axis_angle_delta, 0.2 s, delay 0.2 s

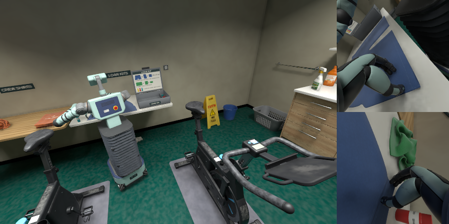R 749 -63 16, 33 -27 -91, 64 77 1, 37, tips 13 17 104, 17 65 105, 4 68 104. L 408 184 15, 0 -1 -100, 13 99 -1, 37, tips 13 -17 104, 18 -65 105, 4 -67 104. Base. Camera -1494 270 822, 73 -51 -46, -60 -80 -8

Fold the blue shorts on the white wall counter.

right position: -0.1 -0.1 -0.3; rotation: 0.71 -0.52 0.48 2.5; gripper: 3.2; thumb: -0.1 0.1 0.0; index: 0.0 -0.3 0.0; middle: 0.0 -0.5 0.0
left position: 0.0 0.0 -0.2; rotation: -0.98 0.19 0.00 0.8; gripper: 3.2; thumb: 0.0 0.0 0.0; index: 0.0 0.3 0.0; middle: 0.0 0.5 0.0
base: 0.0 0.0 0.0
